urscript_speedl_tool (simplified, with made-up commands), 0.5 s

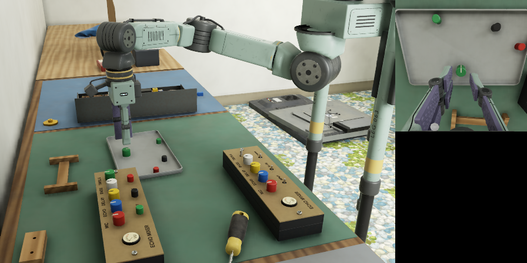R -187 424 954, 0 100 0, 33 0 -94, 30. Base. Camera 487, 0 40 92, 100 1 0

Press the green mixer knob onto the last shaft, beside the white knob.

speedl(in_tool([0.002, 0.000, 0.056, 0.00, 0.00, -0.02]), a=5)
rq_move(192)
set_base([0.000, 0.000, 0.000])
